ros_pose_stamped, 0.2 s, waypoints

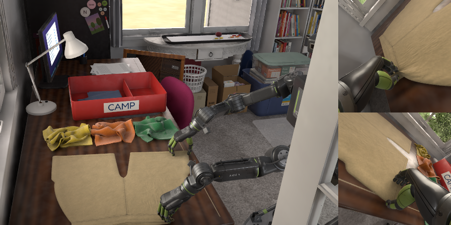R 622 -91 16, 3 1 -100, 100 2 3, 60, tips 15 9 124, 21 84 125, 4 84 125, -12 84 122, -28 87 109. L 733 323 17, 0 0 -100, -100 -1 0, 0, tips 19 -47 120, 25 -60 126, 5 -59 125, -12 -53 122, -28 -55 109. Base. Camera 911 1306 956, -14 -88 -45, -99 13 5
right_pose: {position: {x: 0.6219, y: -0.0912, z: 0.0156}, orientation: {x: 0.700, y: 0.714, z: 0.015, w: 0.008}}
right_gripper: {position: 0.0602}
right_thumb: {thumb_x: 0.0147, thumb_y: 0.0088, thumb_z: 0.1245}
right_index: {index_x: 0.0208, index_y: 0.0843, index_z: 0.1253}
right_middle: {middle_x: 0.0038, middle_y: 0.0838, middle_z: 0.1254}
right_ring: {ring_x: -0.0121, ring_y: 0.0845, ring_z: 0.1219}
right_little: {little_x: -0.0276, little_y: 0.0867, little_z: 0.1094}
left_pose: {position: {x: 0.7330, y: 0.3232, z: 0.0172}, orientation: {x: -0.709, y: 0.705, z: -0.002, w: 0.001}}
left_gripper: {position: 0.0000}
left_thumb: {thumb_x: 0.0192, thumb_y: -0.0465, thumb_z: 0.1201}
left_index: {index_x: 0.0254, index_y: -0.0602, index_z: 0.1258}
left_middle: {middle_x: 0.0046, middle_y: -0.0588, middle_z: 0.1253}
left_ring: {ring_x: -0.0124, ring_y: -0.0530, ring_z: 0.1219}
left_little: {little_x: -0.0276, little_y: -0.0550, little_z: 0.1094}
base: {forward: 0.0000, left: 0.0000, turn_left: 0.000}

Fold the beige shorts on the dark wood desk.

right_pose: {position: {x: 0.6214, y: -0.0913, z: 0.0123}, orientation: {x: 0.700, y: 0.714, z: 0.015, w: 0.009}}
right_gripper: {position: 0.0522}
right_thumb: {thumb_x: 0.0152, thumb_y: 0.0198, thumb_z: 0.1235}
right_index: {index_x: 0.0208, index_y: 0.0788, index_z: 0.1248}
right_middle: {middle_x: 0.0037, middle_y: 0.0808, middle_z: 0.1249}
right_ring: {ring_x: -0.0121, ring_y: 0.0785, ring_z: 0.1219}
right_little: {little_x: -0.0276, little_y: 0.0807, little_z: 0.1094}
left_pose: {position: {x: 0.7328, y: 0.3223, z: 0.0154}, orientation: {x: -0.709, y: 0.705, z: 0.000, w: 0.000}}
left_thumb: {thumb_x: 0.0195, thumb_y: -0.0688, thumb_z: 0.1079}
left_index: {index_x: 0.0202, index_y: -0.0390, index_z: 0.1168}
left_middle: {middle_x: 0.0041, middle_y: -0.0491, middle_z: 0.1210}
left_ring: {ring_x: -0.0124, ring_y: -0.0529, ring_z: 0.1219}
left_little: {little_x: -0.0275, little_y: -0.0556, little_z: 0.1094}
base: {forward: 0.0000, left: -0.0001, turn_left: 0.000}
